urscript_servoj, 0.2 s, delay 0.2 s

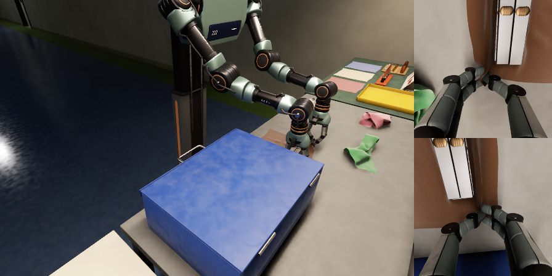R joints 32 -12 52 -6 -80 7, 586 -101 852, 7 9 -99, 100 0 7, 0, tips 0 -5 146, 12 5 147, -12 5 147. L joints 31 -12 53 -5 -80 6, 585 106 852, 6 -9 -99, -100 1 -6, 0, tips 0 7 146, 12 -3 146, -12 -2 147. Torso joints 848. Base. Camera 832 -923 1458, -56 64 -54, 75 66 0
servoj([0.5532, -0.2178, 0.9056, -0.1066, -1.3917, 0.1184]) # right
rq_move(255) # right
set_thumb([0.000, -0.005, 0.146]) # right
set_index([0.012, 0.005, 0.147]) # right
set_middle([-0.012, 0.005, 0.147]) # right
servoj([0.5487, -0.2059, 0.9187, -0.0889, -1.4049, 0.1047]) # left
rq_move(255) # left
set_thumb([0.000, 0.007, 0.146]) # left
set_index([0.012, -0.003, 0.146]) # left
set_middle([-0.012, -0.002, 0.147]) # left
set_torso([0.848])
set_base([0.000, 0.000, 0.0000])

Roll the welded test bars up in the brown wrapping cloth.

servoj([0.5066, -0.2059, 1.0047, -0.0531, -1.4169, 0.0921]) # right
rq_move(254) # right
set_thumb([0.000, 0.019, 0.131]) # right
set_index([0.012, -0.014, 0.137]) # right
set_middle([-0.012, -0.014, 0.137]) # right
servoj([0.5059, -0.1935, 1.0124, -0.0374, -1.4295, 0.0828]) # left
set_thumb([0.000, -0.017, 0.132]) # left
set_index([0.012, 0.013, 0.138]) # left
set_middle([-0.012, 0.017, 0.136]) # left
